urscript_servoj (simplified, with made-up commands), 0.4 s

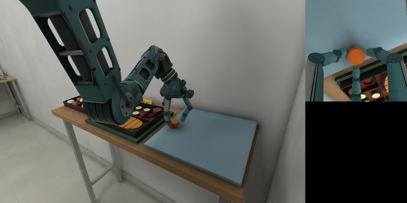R joints -15 9 102 -37 -97 -122, 437 31 44, -8 -1 -100, -59 80 4, 50, tips 0 -33 152, 29 17 152, -29 17 152. Torso joints 778. Base. Camera -25 -260 345, 71 60 -38, 61 -78 -9
servoj([-0.2644, 0.1578, 1.7752, -0.6372, -1.6908, -2.1276])
rq_move(169)
set_thumb([0.000, -0.033, 0.152])
set_index([0.029, 0.017, 0.152])
set_middle([-0.029, 0.017, 0.152])
set_torso([0.778])
set_base([0.000, 0.000, 0.0000])

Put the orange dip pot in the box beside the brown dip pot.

servoj([-0.2643, 0.1511, 1.7532, -0.6354, -1.6668, -2.1099])
set_index([0.028, 0.016, 0.152])
set_middle([-0.028, 0.016, 0.152])
set_base([0.000, 0.000, -0.0003])
